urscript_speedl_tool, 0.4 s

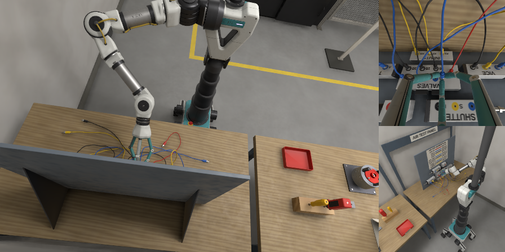R -104 985 270, -6 68 -73, 83 -37 -42, 12, tips 0 -10 200, 8 9 198, -13 8 199. Base. Camera 1964, 12 89 44, 99 -13 0

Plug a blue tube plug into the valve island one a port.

speedl(in_tool([0.001, 0.001, 0.012, 0.01, 0.00, 0.01]), a=5)
rq_move(254)
set_thumb([0.000, 0.000, 0.000])
set_index([0.000, 0.000, 0.000])
set_middle([0.000, 0.000, 0.000])
set_base([0.000, 0.000, 0.000])
